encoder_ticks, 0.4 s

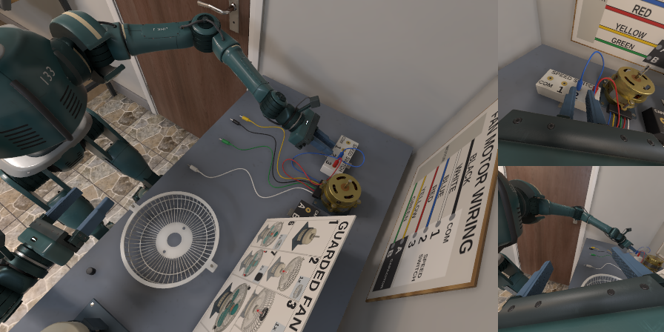R joints 25 19 2 119 -70 90 -61, 364 -92 186, -10 99 -7, 90 12 41, 110. L joints 90 50 -105 70 -146 28 71, 733 395 68, 90 11 -43, 13 -99 2, 19. Torso joints 274. Base. Camera 738 -115 687, -24 46 -86, 85 52 4
2333,2259,2076,3403,1250,3070,1350,110,3077,2615,855,2850,389,2366,2861,19,274,0,0,2048

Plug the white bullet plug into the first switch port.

2334,2259,2075,3403,1249,3070,1351,110,3245,2662,781,3031,730,2583,2641,19,274,0,0,2048
